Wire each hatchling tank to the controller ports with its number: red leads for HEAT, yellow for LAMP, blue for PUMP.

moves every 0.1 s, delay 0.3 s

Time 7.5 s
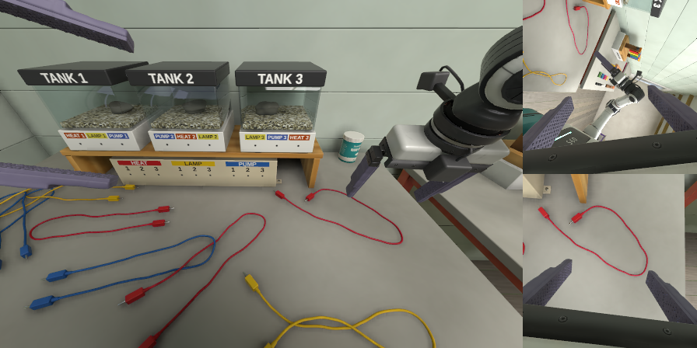C536 R564567324504593537599500489128e621532263 L465515297592532521517417552128e366515221 E506536

L496483537472491468500e496524520
L498493539470492470500e497524523
L502505541467493472500e499520526
L504514545460495472500e501515530
L503521550451497468500
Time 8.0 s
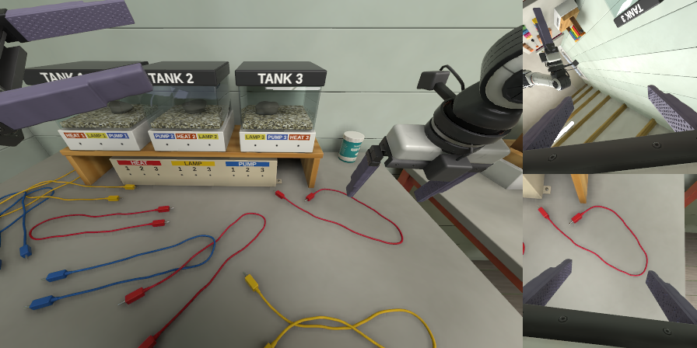C536 R565567324504593537599500489128e621532263 L465499317589482541455465582128e362530229 E506536

L501524552445497465500
L500527547445497464500e507511533
L499528538448497466500e506506527
L498528530453495469500e507504522
L500529522456493473500e507503521
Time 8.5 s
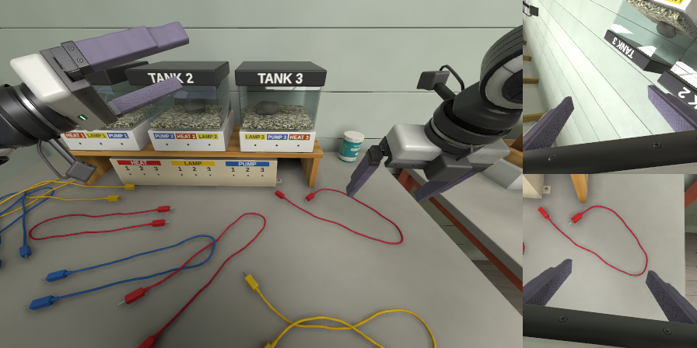C536 R564567324505593537599500489128e621532263 L466509343572481567460566563128e364539247 E506536

L501530515458491475500e506501519
L501532509460490476500e508499518
L502533504462488477500e508499518
L502534499463487479500e509498518
L503533495465486481500e509499518
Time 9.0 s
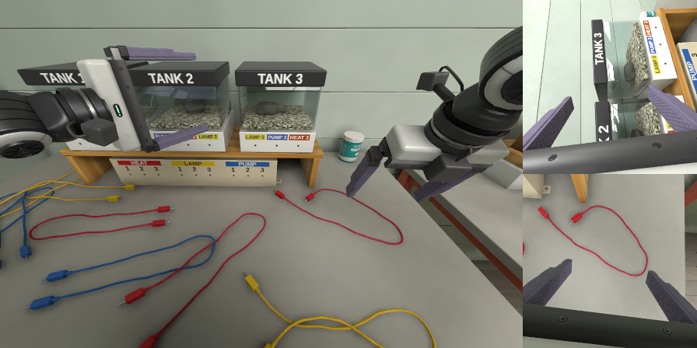C536 R564567324504593537599500489128e621532263 L467526356559510580508598482128e368542260 E506536

L502532491467485483500e508497516
L501532487468484486500e508495516
L499530484470483488500e509495516
L498527481472483490500e510496515
Re500500500 L497525480474482492500e509494514
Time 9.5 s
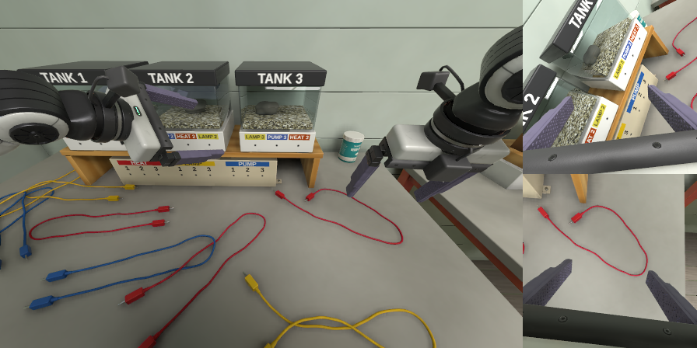C536 R565567324504593537599500489128e621532263 L468544353548543576552556436128e372541269 E506536

L495522479477482494500
L494519478479482496500
L493517478481483497500
L492514479483484499500
L491512480485484500500
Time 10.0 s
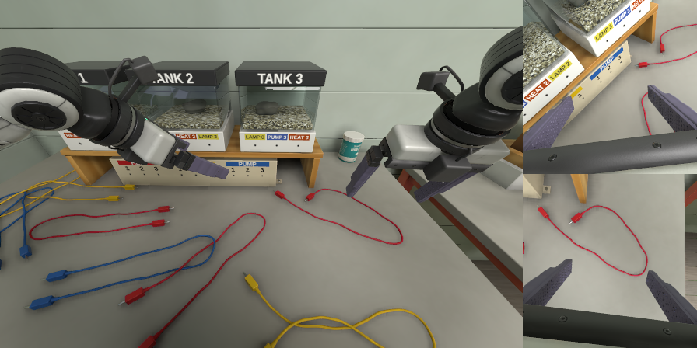C536 R564567324504593537599500489128e621532263 L466558342534571562580513441128e377538276 E506536

L491509482488485501500
L491507483490487502500
L492506484491488502500
L492504487492489502500
L492503489494491502500
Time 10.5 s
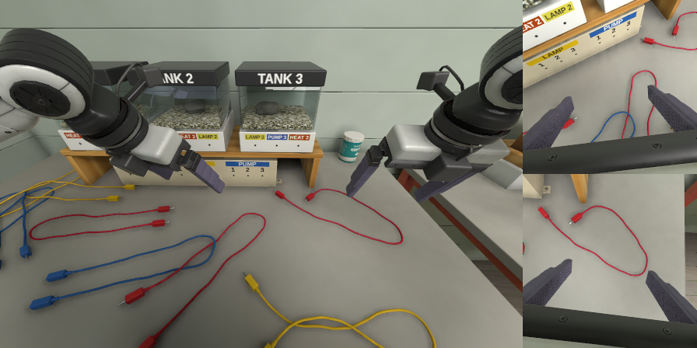C536 R564567324504593537599500489128e621532263 L462564332519585548594499465128e382535282 E506536

L493502491495492502500
L495501492496494502500
L496501494498496501500
L498501497499497501500
L499500499
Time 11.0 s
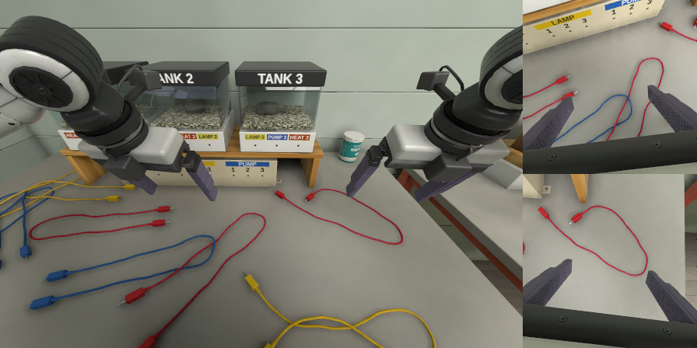C536 R564567324504593537599500489128e621532263 L457567325506592539599499486128e385533284 E506536

hold
L500500500
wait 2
E505508
E519529
E534551
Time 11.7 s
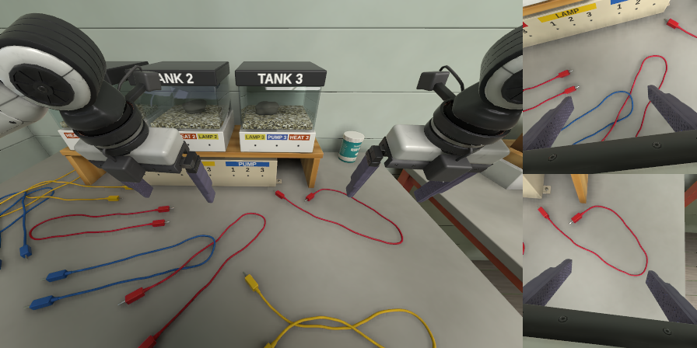C536 R564567324504593537599500489128e621532263 L456567323504593537599500489128e385533285 E506536

E540559
E531546
hold
hold
hold
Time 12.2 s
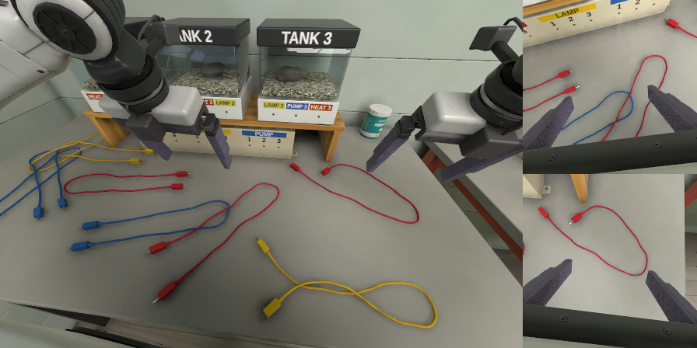C546 R575563318509593536598500478128e624529251 L467563330508593537598500478128e392529300 E513546

hold
hold
hold
R505498496500500500460 L494498501500500500460
R511495491500500500460 L487495503500500500460
R519492485500500500460 L478491505500500500460
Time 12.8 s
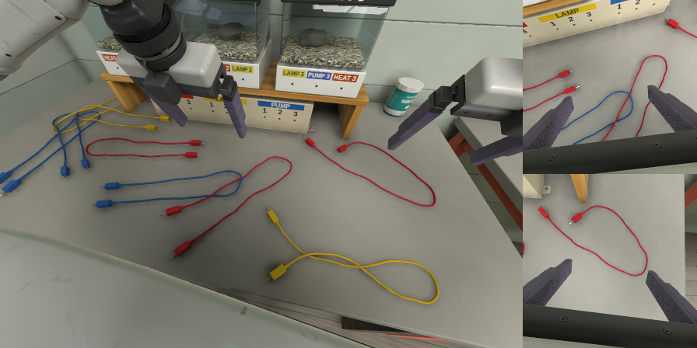C551 R580562314511593536596500472128e625527244 L474562333510593536596500472128e397527307 E516551

R527489481 L470489507
R532487477500500500460 L464488508500500500460
R535487474500500500460 L459487509500500500460
R537488472500500500460 L457488510500500500460
R537490473500500500460 L457490510500500501476
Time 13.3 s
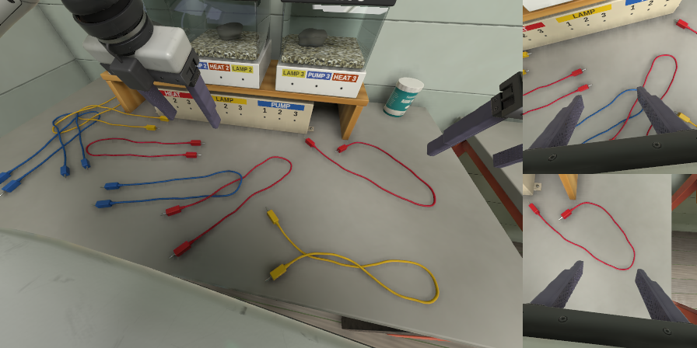C551 R590558307511593536596500472088e629527235 L462557335511593536596500472082e390528302 E516551

R534493475499500500462 L461494509
R530496478499501500500 L466497508
R523498484 L474499506
R515500489 L483500504
R508501495 L492500502
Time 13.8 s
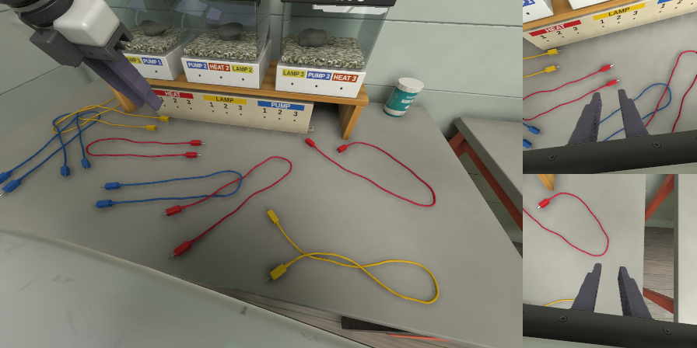C551 R610552293510593536596500472029e634529214 L440552340511593536596500471030e377529288 E516551

L498500501
R500500500
hold
L500501500
L502505504
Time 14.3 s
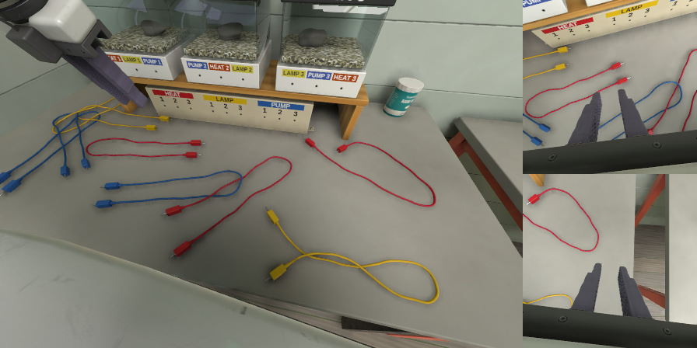C551 R616552288510593536596500472029e634530206 L433552342511593536596500472030e374530282 E516551

L504510508
L506513510500503500500
L506515511501507500500
L507516512501513499500
L506516512501517499500
L506515512501518499500
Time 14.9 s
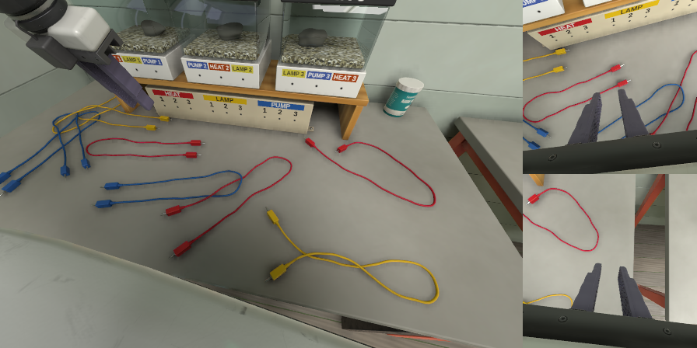C551 R616552288511593536596500472029e634530206 L435556345511593536595500470030e374531283 E516551

L507515512501519499500
L507516512502519499500
Re499500500 L507516511502519499500e500500500
L506515511501519499500
L506515512501519499500
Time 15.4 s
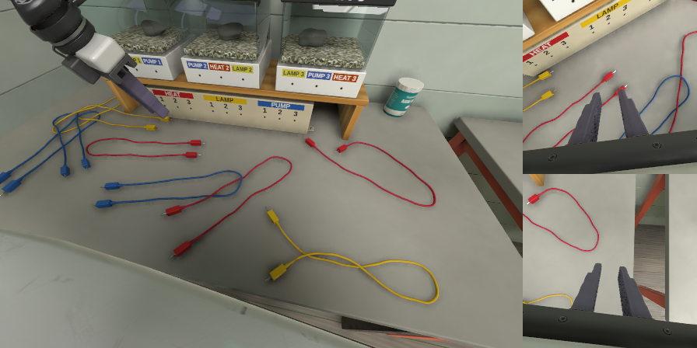C551 R615552288510593536596500472029e634530206 L438565351523592531582500442030e374533283 E516551

L506517511501519499500
L506516511502519499500
L506516510501519499500
L506517510501518499500
L506518510501518499500
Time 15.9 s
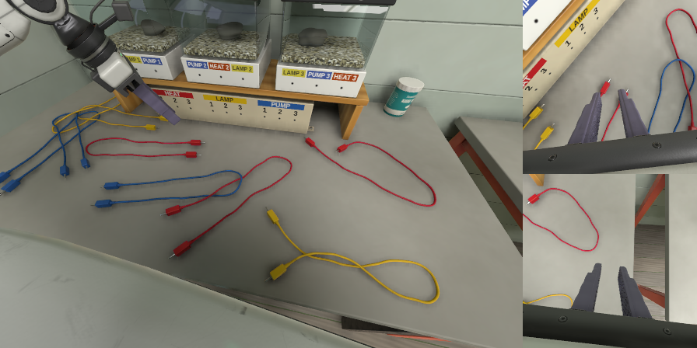C551 R615552288510593536596500472029e634529206 L442573358535591522555499416030e375534285 E516551

L505518509501519499500
L504518508501519499500
L503519506501518499500
L502517503501514499500
L500515501500509500500
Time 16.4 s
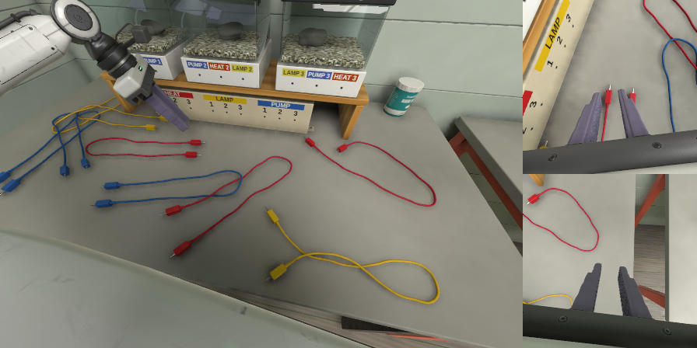C551 R615552288511593536596500472029e634529206 L445583363543590509521500402030e381538293 E516551

L500508500500504500500
L500503500
L500500500
hold
L500500500
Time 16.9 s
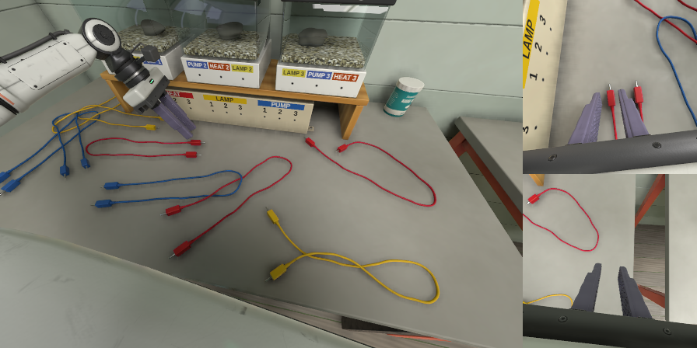C551 R615552288511593536596500472029e634529206 L446591365546589499499500400030e385541297 E516551

L500505500500501500500
L500511500
L500515500500501500500
L500516500
L500515500
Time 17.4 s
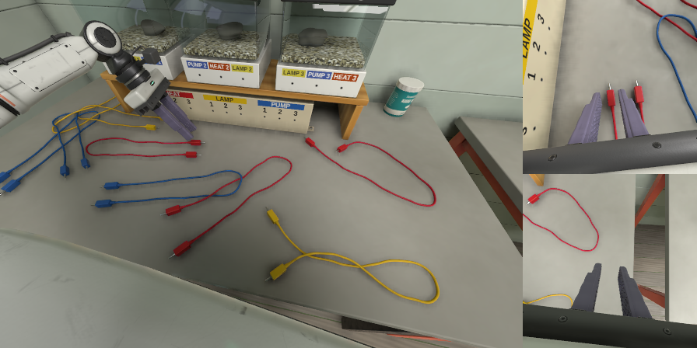C551 R615552288510593536596500472029e634529206 L446592365545589499498500400030e385541297 E516551

L500512500
L500507500
hold
L500500500
L500500500500500500470
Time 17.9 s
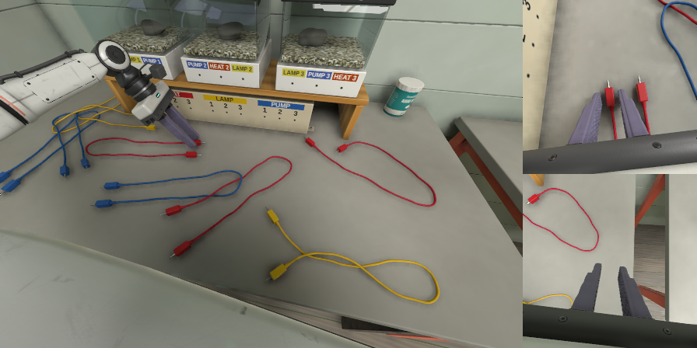C551 R615552288510593536596500472029e634529206 L446601365546589499497500400030e385544297 E516551

hold
hold
hold
hold
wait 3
L500494500
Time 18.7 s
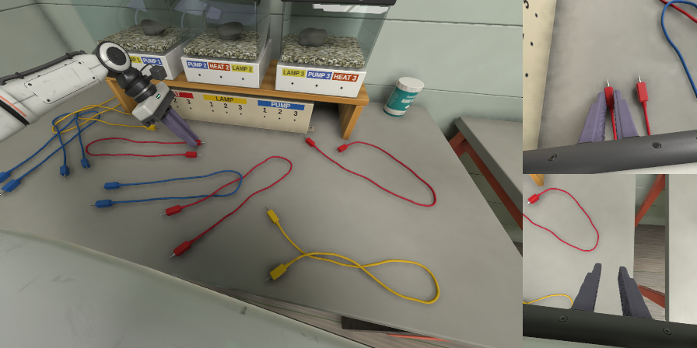C551 R615552288511593536596500472029e634529206 L446601365545589499497500400014e385544297 E516551

L500487500
L500483500500497500500
L499482500500493500500
L498481502500488500500e492489493
L496482504500484500500e491491491
L493484506500483500500e491494490
